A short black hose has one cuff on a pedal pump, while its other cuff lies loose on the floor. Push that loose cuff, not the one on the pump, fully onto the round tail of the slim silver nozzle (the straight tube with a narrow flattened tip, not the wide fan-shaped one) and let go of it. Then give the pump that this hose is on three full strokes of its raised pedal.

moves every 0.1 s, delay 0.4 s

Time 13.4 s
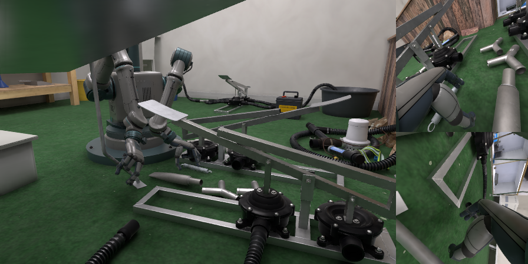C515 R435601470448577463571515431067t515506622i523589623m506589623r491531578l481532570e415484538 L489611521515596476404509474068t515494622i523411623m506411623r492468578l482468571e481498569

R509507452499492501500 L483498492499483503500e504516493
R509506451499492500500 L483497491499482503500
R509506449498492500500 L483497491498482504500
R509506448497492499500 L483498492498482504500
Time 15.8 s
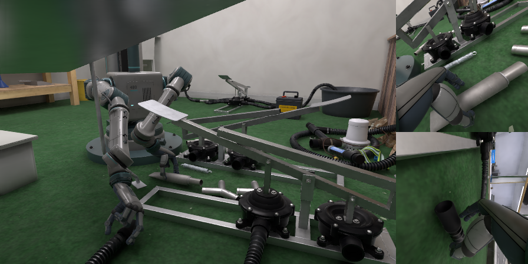C515 R450616407468576444591509460057t515512622i523584623m506583623r491531578l481532570e416539514 L470617510516596477446489416057t515489622i523416623m506416623r492468578l482468571e480520560

R500503499t500501500i500499500m501500500r499500500l501500501 L500501500500500500500t503470491i499517497m500518495l501501496
Rt500505500i500496500m500497500r500500499l501500500 L500501500t503465488i498520496m499520493r500501496l502501496
Rt500499501i501504500m500504501r500501501l500501501 Lt499502501i500496500m500496501r500500502l500499502
Rt500504500i501496500m500496500 Lt500497500i500501500m500501500
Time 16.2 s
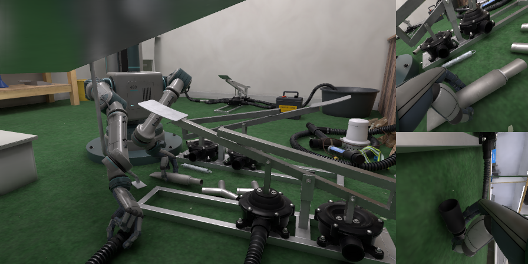C515 R450619406468576444591509460042t515518622i523576623m506575623r491531578l481532570e414544513 L470619510516596477446489416046t515485622i523424623m506423623r492468578l482468571e480522560

Rt500504500m500496500 Lt501480495i499509499m500509498r500500499l500499501
Rt500505500i500496500m500495500l501500501 Lt503465486i498519496m500518494r500501496l501501496
Rt500501500i500495500m500495500 Lt504461483i498521495m499520492l502501496
Ri500494500m500494500 Lt505461482i498523494m499522492r500501496l502500496
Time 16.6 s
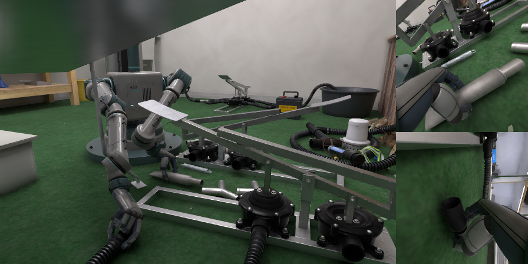C515 R450619405468576444591509460036t515521622i523572623m506572623r491531578l482532570e413545513 L470619509516596477446490416034t516478621i523429623m506429622r492469575l483469567e479522560

R499501500i500493500m500493500 Lr500501496l502500496
Rt500502500i500499500m500492499 Lr500501496l501501496
Rm500491499 Lt504461482r500501496l500501496
Rm500493498 Lr500501496l500500497
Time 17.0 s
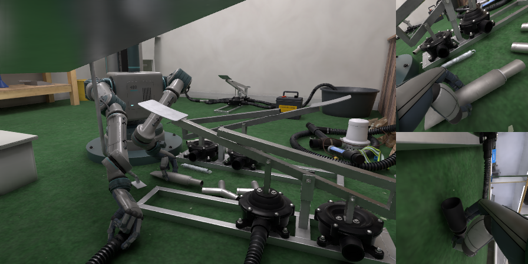C515 R450619405468576444591508460034t515521622i524569623m506571624r491532578l482532571e413545513 L470619510516596477446490416033t515477621i523429623m506429622r492470574l483469566e479522560

Rt501519496i498488498m499488496r500499498l501500499 Lr500501496
Rt503534488i497480495m499481491r500499496l501499496 Lr500501496l500500498
Rt505545480i496475492m498475487l502499496
Rr500499496l502499496
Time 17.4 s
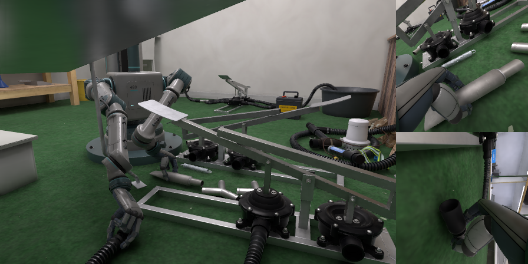C515 R450619405468576444591508460035t515518623i524567623m507568625r491532578l482532571e413545513 L470619510516596478446490416032t516477622i523429623m506430623r492471570l484470561e479522560

Ri497475492r500499496l502500496 Lr500499498l501499499
Rt504541484i499477493m496477489r500499496l501499496
Rt505545481i498474492m496474488r500499496l501499496
Rm497473487r500499496l500499496 Lr499499498
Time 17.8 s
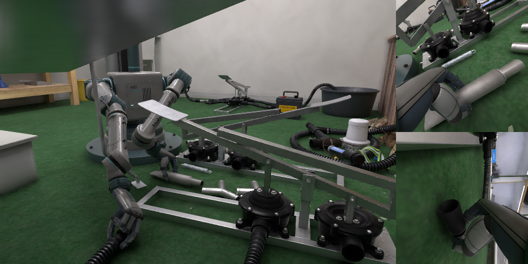C515 R450619405468576444591509460033t515518622i523565623m508567624r491531576l482531567e413545513 L470619510516596478446490416032t516477622i523430623m506430623r492472566l483470558e479522560

Rr500499496
Rr500499496l500500498
Rr500499496l501501498
Rr500500496 L500498500
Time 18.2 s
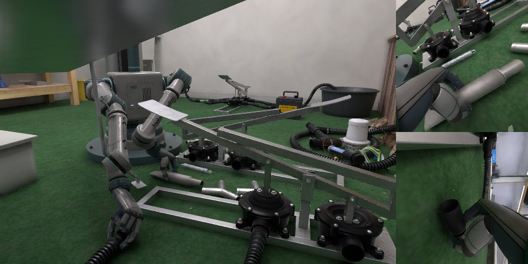C515 R450619405468576444591509460032t514519622i522565623m505567624r492530572l484530562e413545513 L470619510516596478446490416032t516477622i523430623m506430623r492471565l484469556e479522560

Rr500500496l500501499 L500490499
L502482498499503500500
Rr500500497 L504476495499509501500
L507476491499514502500
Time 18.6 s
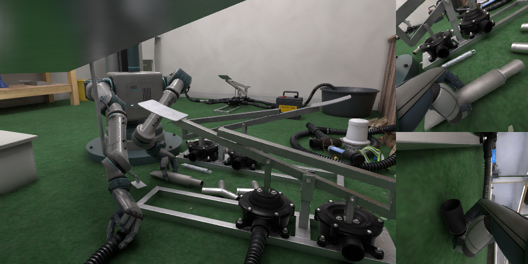C515 R450619405468576444591509460032t513519622i517566623m503567624r492529568l483530559e413545513 L470619510516596478446490416032t516477622i523430623m506430623r492471564l483469556e479522560

L509484489499517502500
L509494489498519502500
L509501489498519502500
L509504489498519502500
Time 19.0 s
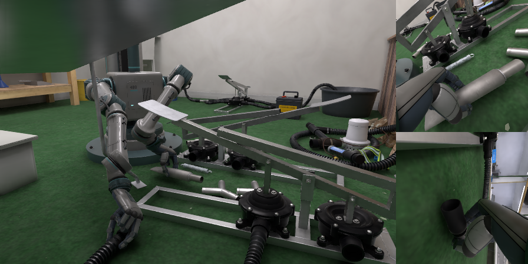C515 R450619405468576444591509460032t513519622i517566623m503567624r492529565l483531557e413545513 L471612508514596476441488420032t516477622i523430623m505430623r492471564l483469556e481516561

L508504489498518502500
L507504488498519502500
L505503486499519501500
L504503485499518501500
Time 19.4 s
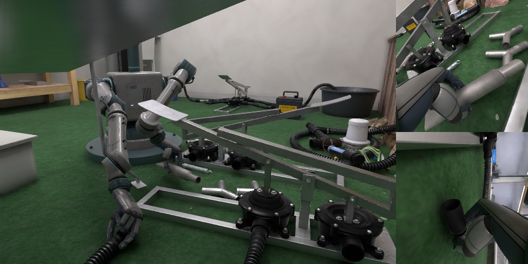C515 R450619405468576444591509460032t513519622i517566623m503567624r492529564l483531557e413545513 L474609504504596471422485439032t516477622i523430623m505430623r492471564l483469556e485511564

L502502483499518501500
L500501482499519500500
L498499480498519499500
L497498479498519499500
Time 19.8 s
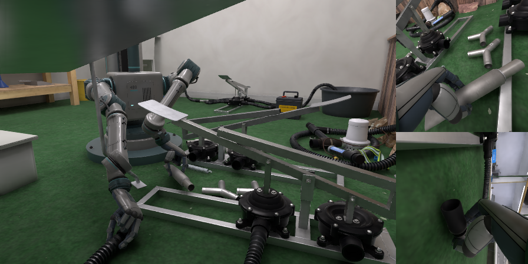C515 R450619405468576444591509460032t513519622i517566623m503567624r492529564l483531557e413545513 L477610498493595469409481464032t516477622i523430623m505430623r492471564l483469556e489511566

L494497478499518498500
L492497477499518498500
L491497476499519498500
L490497475499519497500
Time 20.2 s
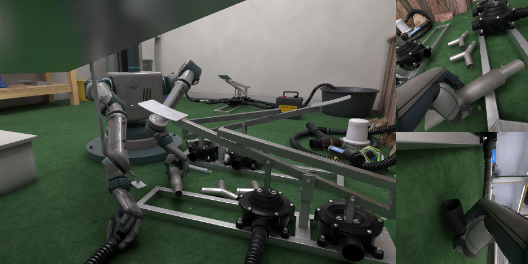C515 R450619405468576444591509460032t513519622i517566623m503567624r492529564l483531557e413545513 L476611490484594471402481491032t516477622i523430623m505430623r492471564l483469556e491513566

L489499474498519497500
L489502475498518498500
L489507476499515498500
L490511479499511498500
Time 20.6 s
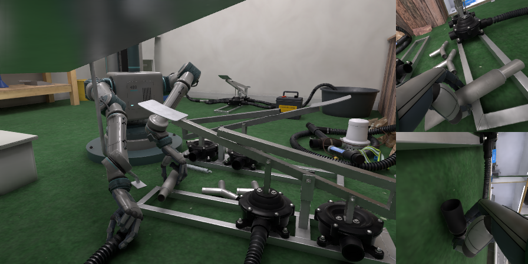C515 R450619405468576444591509460032t513519622i517566623m503567624r492529564l483531557e413545513 L473610480479595476403483519032t516477622i523430623m505430623r492471564l483469556e490515564

L492512486499507499500
L496509493499503500500t502473490i499515497m500514495r500500499
L498506498t500493498i500503499m500503499
L499506500500500500500t500501500i500498500m500498500r499500500
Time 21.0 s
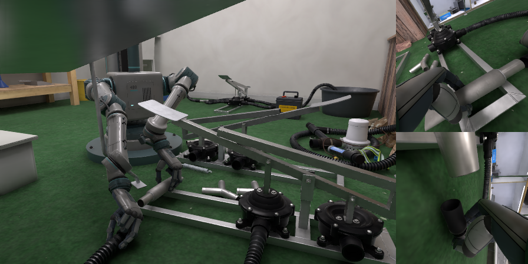C515 R450619405468576444591509460032t513519622i517566623m503567624r492529564l483531557e413545513 L468611469477595480411487544032t516477622i523430623m505430623r492471564l483469556e486521562

Lt500503500i500496500m500495500r499500500
Lt500507500i500493500m500492500r500500501l500500502
L500500500t500506500r500499507l500500506
Lt500503500i500497500l500500509
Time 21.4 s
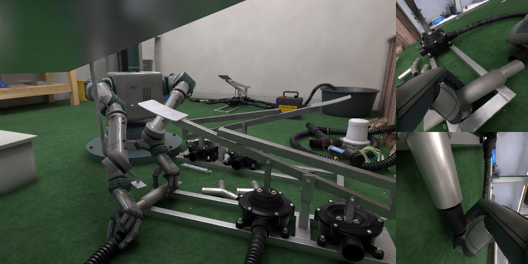C515 R450619405468576444591509460032t513519622i517566623m503567624r492529564l483531557e413545513 L466614465476595480414489550033t515478622i523430623m506430623r492471564l483469556e484526560

Lt500500501m501499500r500499504l500501508
Lt500499500r500499503l499499507
Lt500499500r500499503
R499500500 L501500502t500507500i500493500m500493500r500499503l500498505
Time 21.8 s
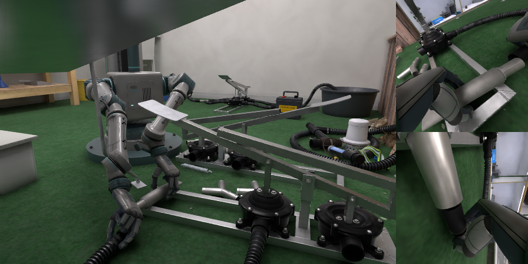C515 R450619405468576444591509460032t513519622i517566623m503567624r492529564l483531557e413545513 L466615465476595481414489550045t515483621i524423623m506423623r492471567l483469558e483527560

R497497501501500502500 L504498507500501499500t500507500r499499503l500499502
R495494502502500504500 L508496514498503498500l500499502
R493491503502501505500 L513495522495506495500r500500501
R491491504502501506500 L516494528494509492500r500500501
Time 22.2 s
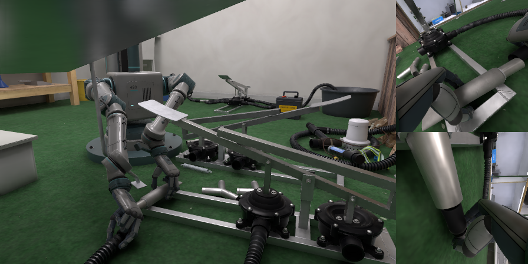C515 R450619405468576444591509460032t513519622i517566623m503567624r492529564l483531557e413545513 L466615465476595481414489550045t515483622i524422623m506422623r492469574l482469567e483527560

R491492504502500506500 L517496529493511491500l501500501
R492493504502501506500 L516499528492512491500
R492495503502501506500 L515503528492512491500
R493495503502500505500 L516505529492512490500
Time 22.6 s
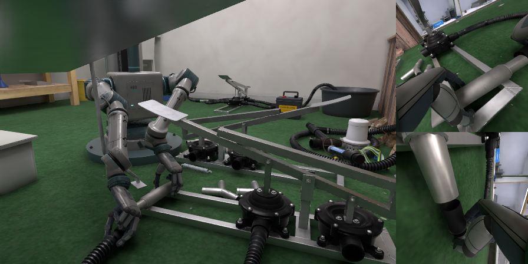C515 R448617406464576445591514460032t513519622i517566623m503567624r492529564l483531557e415542514 L470613471479595478416494554059t515489622i524416623m506416623r491468577l481467570e488520563

R492496503502500504500 L516508528493511490500
R494497502502501503500 L514510526493510492500t500496500i500506500m500505500
R496498501501501503500 L511508520495508494500
R497499501501500502500 L506506512497505496500i500505500m500505500
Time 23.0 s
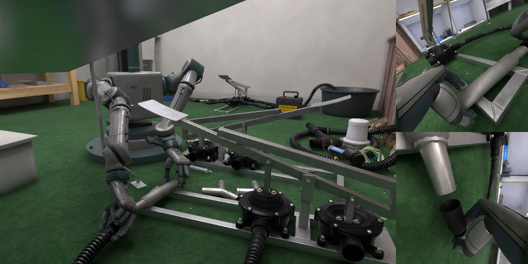C515 R444614408458574447589523461032t513519622i517566623m503567624r492529564l483531557e418538515 L477613483488595470427512567059t515490622i524416623m506416623r491468578l482468570e495510569

L503502505t500498500i500505500m500505500
L501501501t500498500i500505500m500504500
L500500500t499497500i500505500m500504500
L500500500500501500500t499497500i500505500m500504500
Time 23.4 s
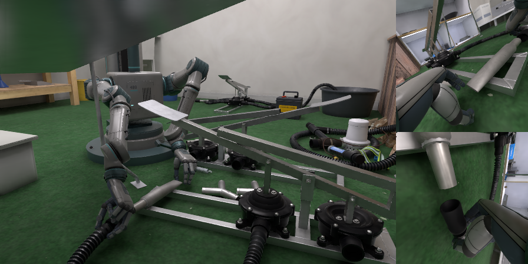C515 R441613408454573449588529461032t513519622i517566623m503567624r492529564l483531557e418537515 L483616494495592462440527575052t515487622i524420623m506419623r491468578l482468570e500509572

L500500500t500497500i500505500m500504500
Lt500497500i500505500m500504500
Lt500496500i500505500m500504500
Lt500496500i500505500m500504500
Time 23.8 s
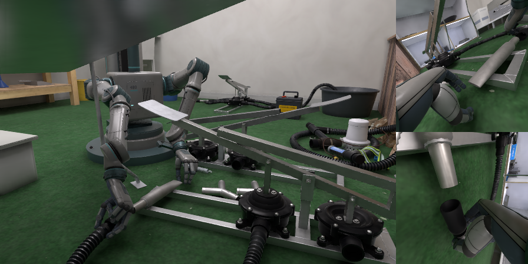C515 R441613409454573449588529462032t513519622i517566623m503567624r492529564l483531557e418537515 L484617495495592461442529576044t515484622i524426623m506424623r491468578l482468570e500510572

Lt500495500i500505500m500504500
Lt500495500i500505499m500504500
Lt500495500i500505499m500504500
Lt500495500i500504499m500504500
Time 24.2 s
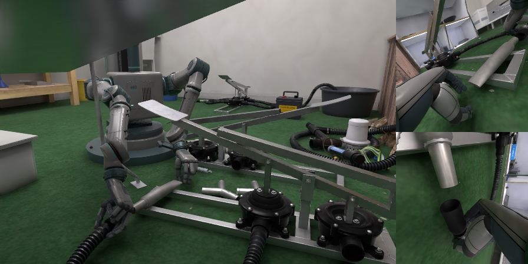C515 R441613409454573449588529462032t513519622i517566623m503567624r492529564l483531557e418537515 L484617495495592461442529576035t515481622i524432623m506429623r491468578l482468570e501510572

Lt500495500i500501500m500504500
Lt500495500m500504500
Lt500495500m500504500
Lt500495500i500501500m500504500
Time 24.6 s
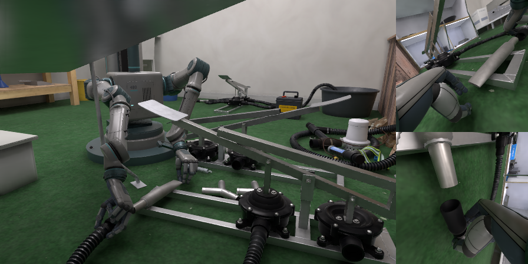C515 R441613409454573449588529462032t513519622i517566623m503567624r492529564l483531557e418537515 L484617495495592461442529576023t515475622i523439622m506434623r491468578l482468570e501510572

Lt500495500i500497500m500504500
Lt500495500i500496501m500504500
Lt500495500m500504500
Lt500495500m500504500
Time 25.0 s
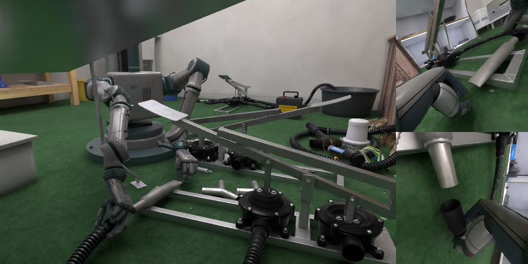C515 R441613409454573449588529462032t513519622i517566623m503567624r492529564l483531557e418537515 L484617495495592461442529576014t515469622i524440622m506439623r491468578l482468570e501510572

Lt500495500m500504500
Lt500496500m500503500
Li500501500m500501500
R504500502499500500500 L499501499500499500500t501490495i499508498m500505497r500501498l501500499
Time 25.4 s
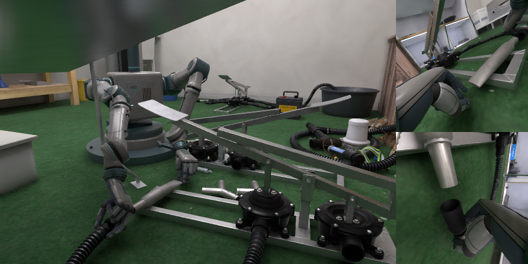C515 R441613409454573449588529462032t513519622i517566623m503567624r492529564l483531557e418537515 L484617495495592461442529576008t515463622i524436623m506444623r491468578l482468570e501510572

R508500504499499500500 L497502498500498500500t503477488i498516496m499512494r500501496l501501496
R511500506500498499500 L496502497500498500500t505467478i497521493m498518489
R512500507500498499500 L496502496500498500500t502478487i498511497m498513493r500501496l502501496
R511500506 L496502496t500487493i499506498m498507496r500501496l502500496
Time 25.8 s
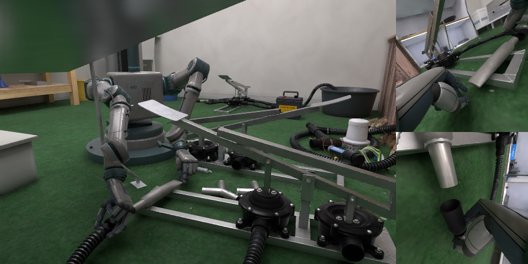C515 R441613409454573449588529462032t513519622i517566623m503567624r492529564l483531557e418537515 L484617495495592461442529576002t516458622i524436623m506448623r491468578l482468570e501510572

R508500505500499500500 L497502497500499500500t499498499i500502499m500496502r500501496l502500496
R504500504 L499500498t499505502i501498501m500493505r500501496l501501496
Lm500494504r500501496l500501496
Lt498504501r500501496l500500498
